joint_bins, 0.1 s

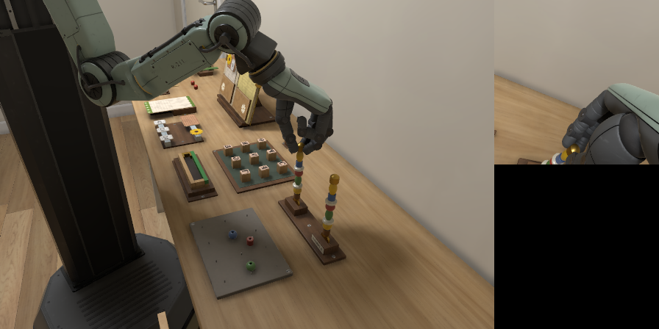R joints -21 15 105 18 -88 -25, 571 271 173, 0 0 -100, 63 77 0, 5, tips 15 43 148, 32 65 151, 12 70 150, -14 50 75. Torso joints 728. Camera 979 -216 528, -64 55 -54, 65 76 0

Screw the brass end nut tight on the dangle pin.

128 128 128 128 128 128 0 128 128 128 127 128 128 127 127 128 128 128 128 128
